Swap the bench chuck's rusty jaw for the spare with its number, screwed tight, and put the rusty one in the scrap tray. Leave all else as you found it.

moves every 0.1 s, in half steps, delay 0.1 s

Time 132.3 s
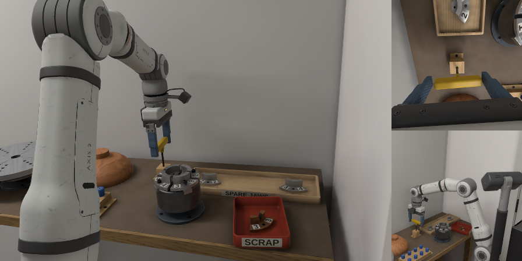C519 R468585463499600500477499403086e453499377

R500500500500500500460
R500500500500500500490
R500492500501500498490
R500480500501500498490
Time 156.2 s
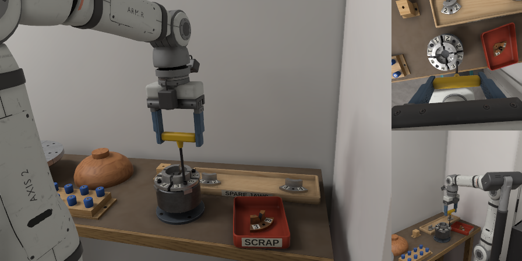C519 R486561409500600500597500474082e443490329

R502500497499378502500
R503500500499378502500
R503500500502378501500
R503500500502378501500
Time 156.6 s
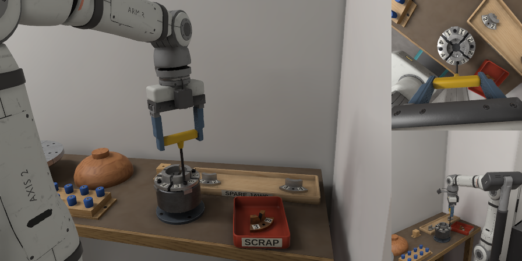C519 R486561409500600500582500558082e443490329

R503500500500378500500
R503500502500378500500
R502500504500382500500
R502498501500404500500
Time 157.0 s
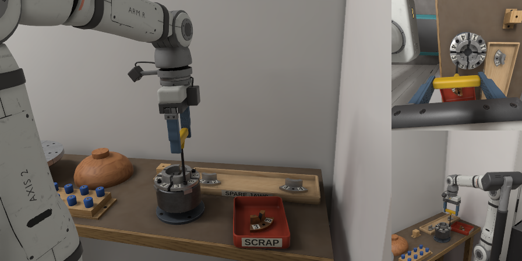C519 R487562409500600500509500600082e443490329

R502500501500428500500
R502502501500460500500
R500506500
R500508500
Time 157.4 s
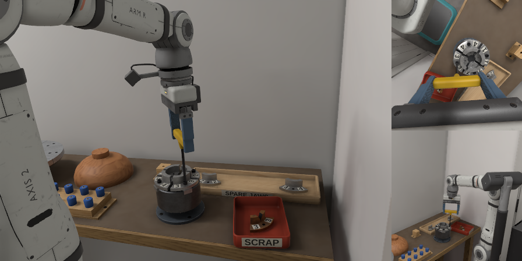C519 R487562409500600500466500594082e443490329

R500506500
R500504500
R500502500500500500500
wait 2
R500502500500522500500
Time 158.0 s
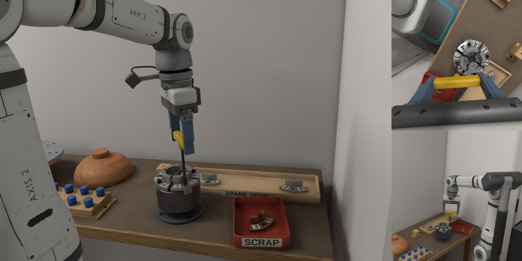C519 R487563409500600500466500594082e443490330

R498500499500548500500
R498500499500580500500
R497500498500602500500
R497500498500612500500
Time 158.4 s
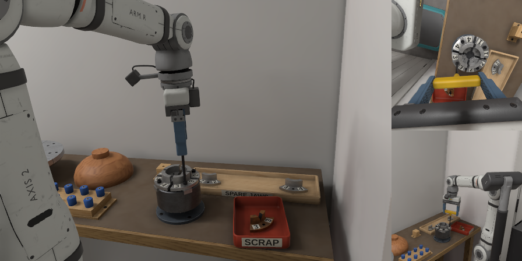C519 R487563409500600500516500599082e443490329

R497500498500612500500
R496500499500614500500
R496500499500614500500
R494500501502614501500
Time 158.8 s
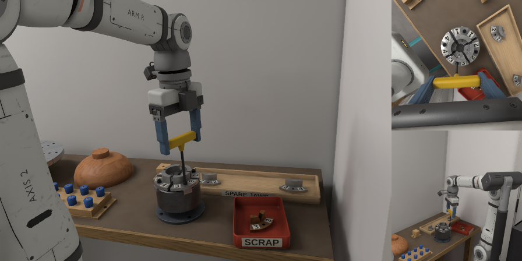C519 R486563409501600500583499556082e443490329

R496500502502614501500
R496500502500614503500
R496500502500614503500
R495500504502614501500
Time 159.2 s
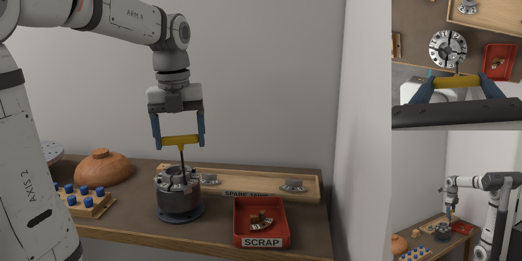C519 R486563409501600500599499489082e443490329

R495500504502614501500
R496500505502614501500
R498500506502614501500
R499500504502614501500
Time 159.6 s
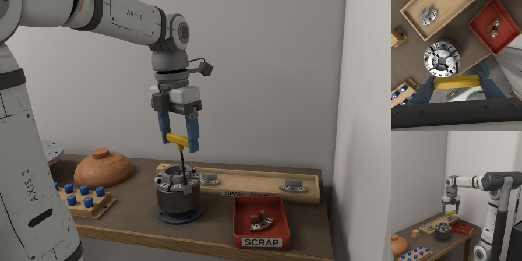C519 R486563410501600499551499414082e443490329

R499500504503614502500
R499500504504614501500
R499500504503614500500
R501500506503612500500
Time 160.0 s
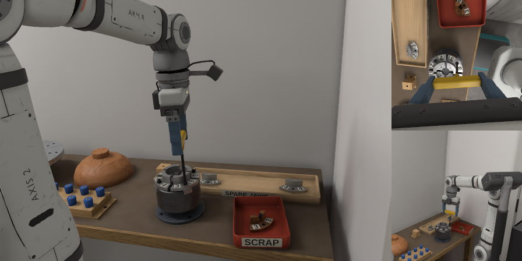C519 R486563410501600499482500402082e444490330

R502500504503612500500
R503500502503614500500
R503500502503614500500
R503500502503614500500
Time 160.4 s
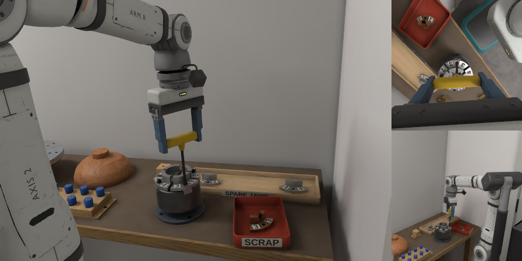C519 R486563410500600499416500445082e444490330

R502500501503610500500
R502500501501592498500
R502500501501566498500
R502494501
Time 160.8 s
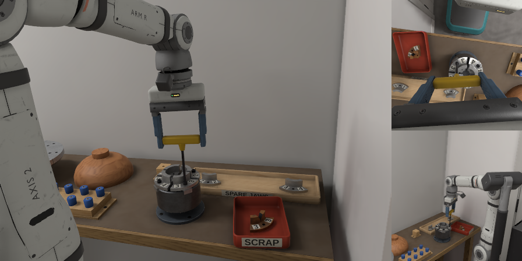C519 R487563410500600499401500517082e444490331

R500488500503498500500
R499488502503466500500
R499494502502444501500
R499498502499416502500
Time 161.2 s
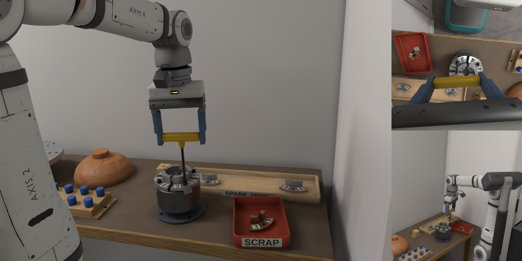C519 R487561410500600500400500499082e444490330

R499500502500394500500
R497500500500382500500
R496500499499378502500
R496500499499378502500
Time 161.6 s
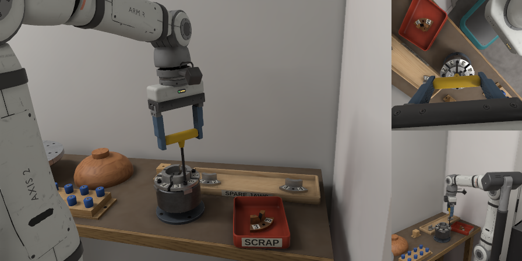C519 R486561410500600500431500428082e444490330

R496500499500378503500
R497500498502378501500
R500500497500378500500
R500498497500378500500
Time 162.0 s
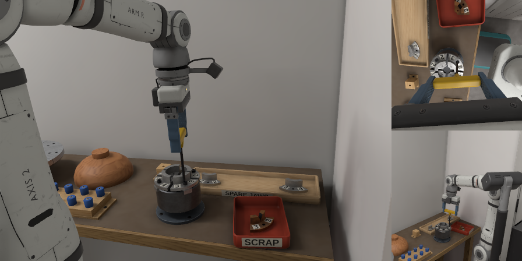C519 R486562410500600501500501400082e443490329

R498498496499378502500
R498500496499378502500
R500500497500378500500
R502500497500378500500
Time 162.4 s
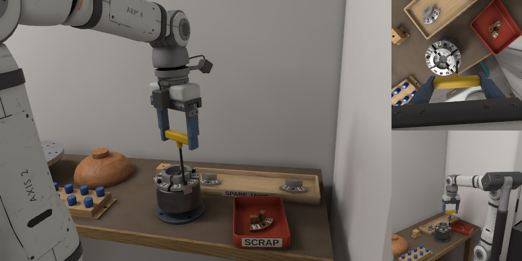C519 R485561409500600500577500436082e443490329

R502500497499378502500
R502500497499380502500
R504500498500380500500
R504500498500378500500
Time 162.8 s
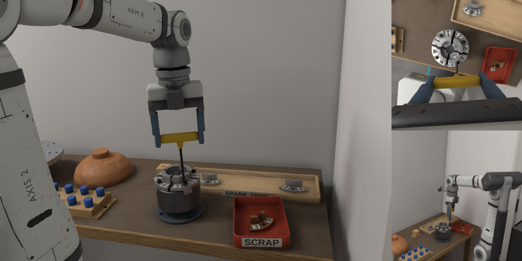C519 R486561409500600500599500517082e443490329

R503500500500378500500
R503500502499378502500
R504500501499378502500
R504500501502378501500
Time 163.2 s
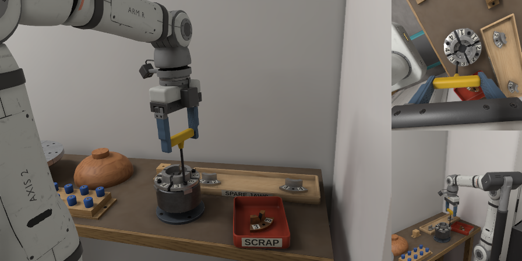C519 R487562409500600499540501591082e443490329

R502500501502382501500
R500498503500402500500
R500500503500428500500
R502504501500460500500
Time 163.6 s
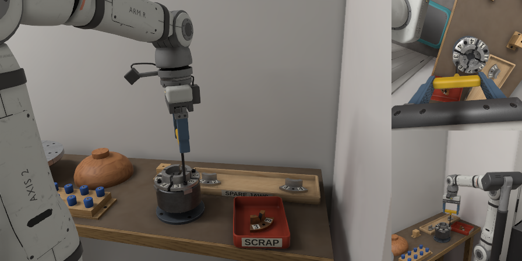C519 R487562409500600500477500597082e443490329

R501506498
R500506500500498500500
R500506500
R500506500
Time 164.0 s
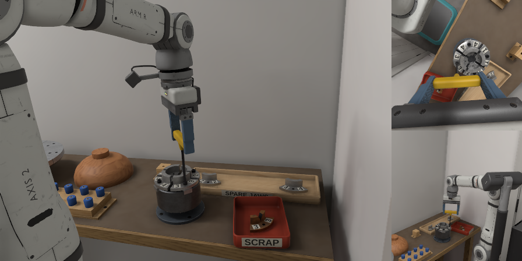C519 R487563409500600500465500594082e443490330

R500502500
hold
hold
R500500500500522500500
R498500499500550500500
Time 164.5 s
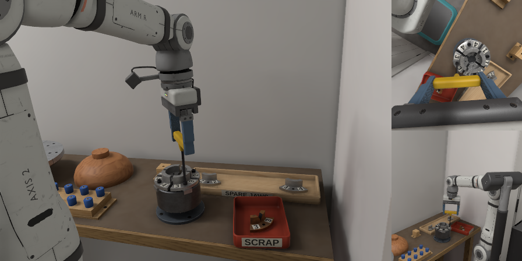C519 R487563409500600500467500594082e444490330

R498500499500582500500
R497500498500604500500
R497500498500614500500
R497500498500616500500
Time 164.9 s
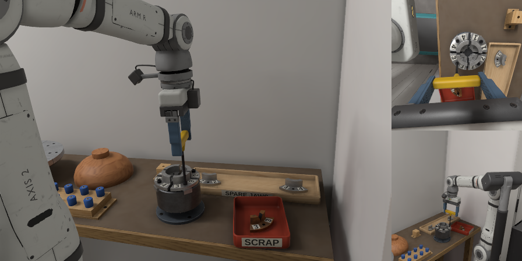C519 R487563409500600500527500596082e443490329

R496500499500616500500
R496500499500618500500
R494500501500618500500
R494500501502618501500
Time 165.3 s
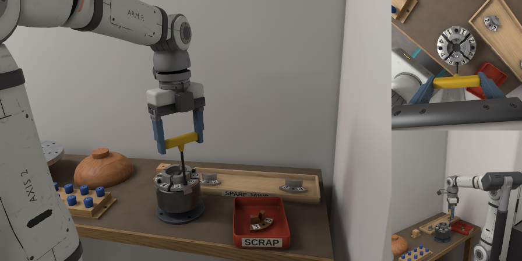C519 R486563409501600500590499544082e443490329

R496500502502616501500
R495500504502618501500
R496500505500618503500
R496500505502616501500
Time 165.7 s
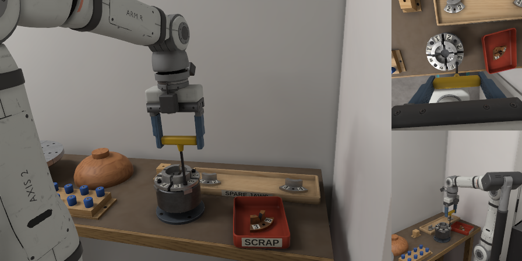C519 R486563409501600499588499453082e443490329

R496500505503616502500
R496500505504618501500
R498500506503618502500
R500500507502618501500
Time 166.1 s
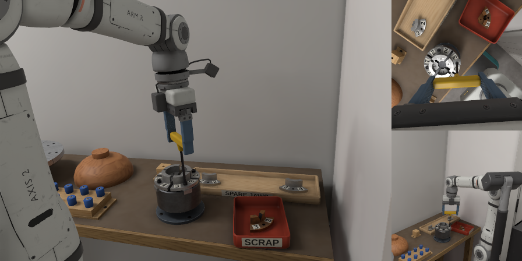C519 R486563410501600500534499406082e443490329

R501500506502618501500
R501500506504614501500
R500500503504594501500
R500500503503566500500
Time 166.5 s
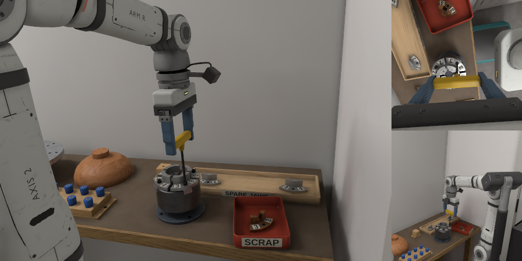C519 R486563410501600499455499411082e444490330

R500494503
R500488503502498501500
R499488502503470502500
R497494500502450501500
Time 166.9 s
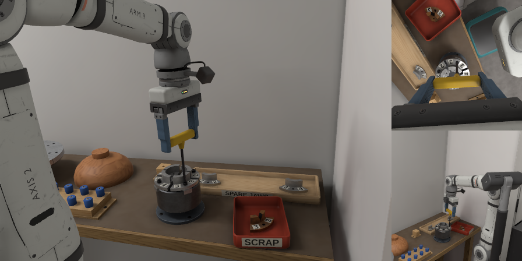C519 R486562410500600499442500419082e444490330

R498498499500424500500
R498500499500404500500
R498500499500394500500
R497500498500392500500
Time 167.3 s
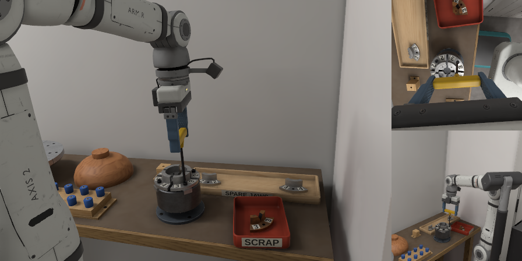C519 R486562410500600500505500400082e443490329

R498500496499390502500
R500500497499390502500
R500500497499390502500
R500500497500390500500
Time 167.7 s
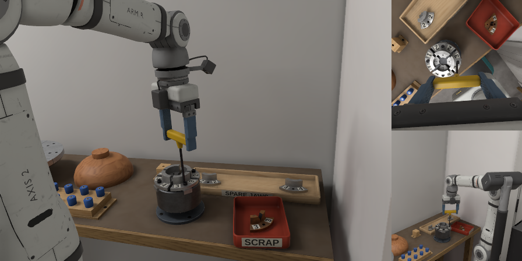C519 R485562410500600500567500426082e443490329

R501500496500390500500
R502500497500390500500
R504500498499392502500
R504500498499392502500
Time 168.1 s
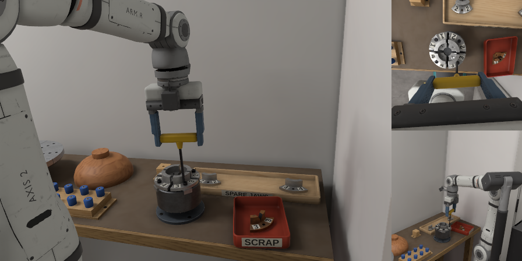C519 R486562409500600500600500505082e443490329

R504500498499390502500
R503500500500394500500
R503500500502412501500
R501500498502436501500
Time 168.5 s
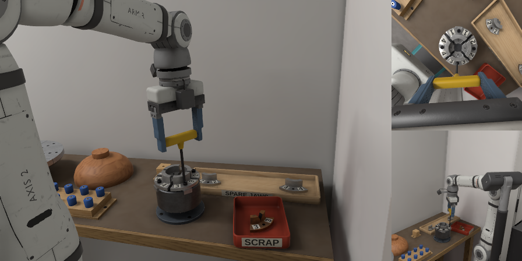C519 R486562409500600500576500565082e443490329

R501502498500464500500
R500506500
R499508502
R500508500
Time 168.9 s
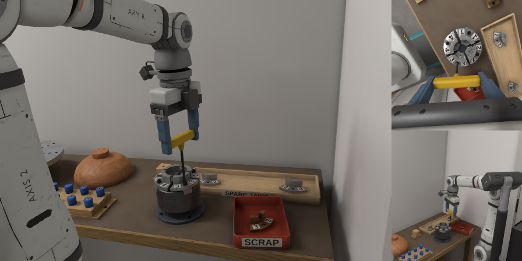C519 R487563409500600500560500580082e443490329

hold
hold
R498502499499514502500
R500500500499530502500
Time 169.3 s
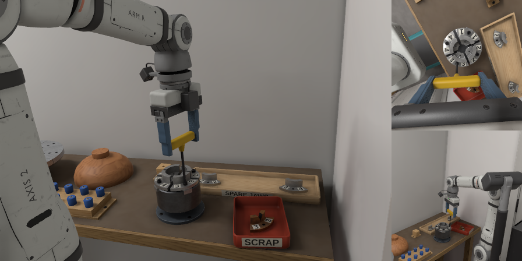C519 R487563409501600500560500580082e443490329

R497500500499550502500
R497502500500564500500
R497502500500570500500
R497502500502568501500
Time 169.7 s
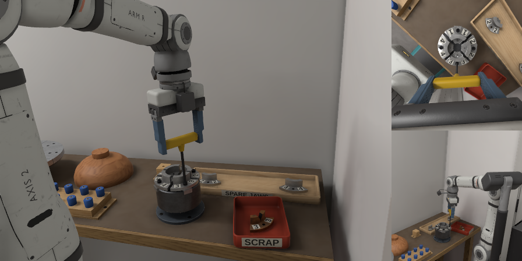C519 R486563409501600500585499552082e443490329

R497502500502556501500
R497502500502542501500
R499502502499522502500
R499502502499508502500
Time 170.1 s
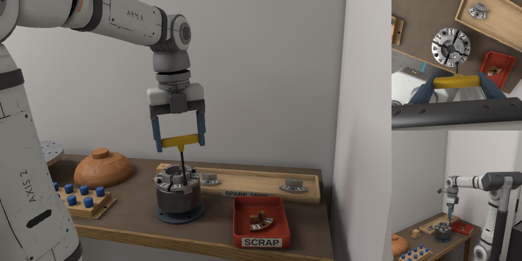C519 R486563409501600500598499518082e443490329

hold
R498502499502500501500
R500502500502502501500
R500502500500514503500
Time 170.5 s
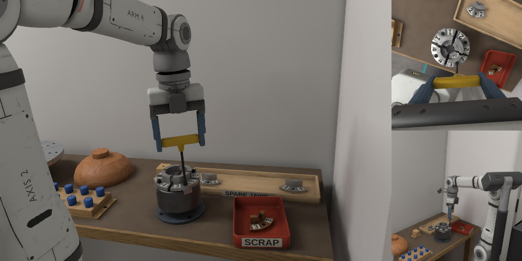C519 R486563409501600500599499516082e443490329

R500502500500530503500
R500502500500552500500
R497502500500568500500
R499502502500576500500
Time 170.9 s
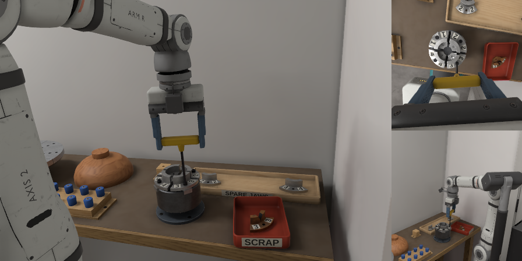C519 R486563409500600500599500489082e443490329

R499502502500576500500
R499502502500578500500
R499502502500578500500
R499502502500578500500
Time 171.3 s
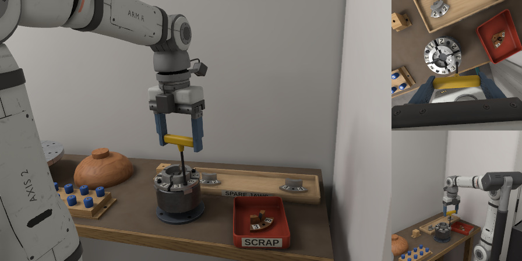C519 R486563409500600500579500439082e443490329

R499502502500580500500
R499502502500582500500
R500502503500578500500
R500502503500566500500
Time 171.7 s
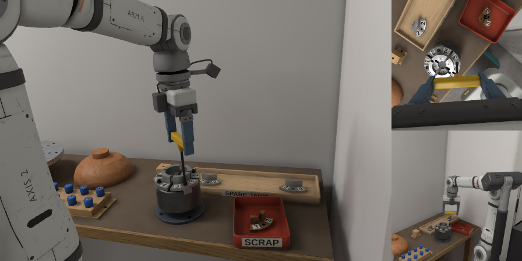C519 R486563409500600501537500407082e443490329

R499502502500550500500
R499502502500532500500
hold
hold
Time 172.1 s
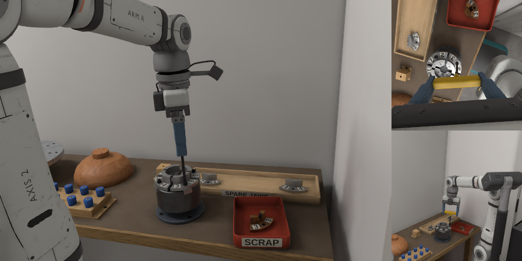C519 R486563409500600501511501401082e443490329

hold
R500502503500522500500
R500502503500542500500
R500502503500564500500
